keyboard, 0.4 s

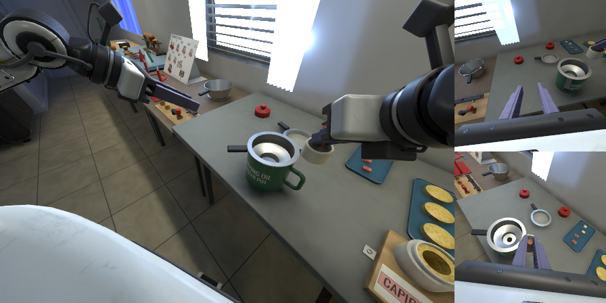R 204 207 249, 8 74 67, 99 -1 -11, 14. L -102 194 390, 65 60 47, 58 0 -81, 39. Base. Camera 411, 0 70 71, 100 0 0

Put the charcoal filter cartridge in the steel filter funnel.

R> a55 r1 w31 q5 x14
